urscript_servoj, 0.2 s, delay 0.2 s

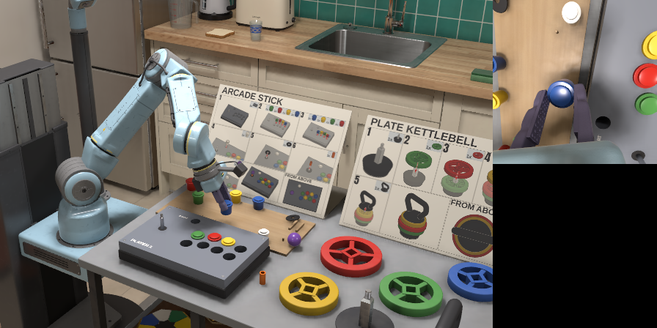R joints 123 -41 91 112 46 77 82, 545 10 95, 38 14 -91, 33 -94 0, 33. Torso joints 322. Camera 1314 -1195 912, -45 77 -44, 86 51 1
servoj([2.1550, -0.7166, 1.5863, 1.9591, 0.8036, 1.3462, 1.4376])
rq_move(140)
set_torso([0.322])

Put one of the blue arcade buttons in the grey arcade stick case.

servoj([2.4628, -0.8163, 1.6798, 1.6902, 0.7991, 1.4539, 1.5434])
rq_move(169)
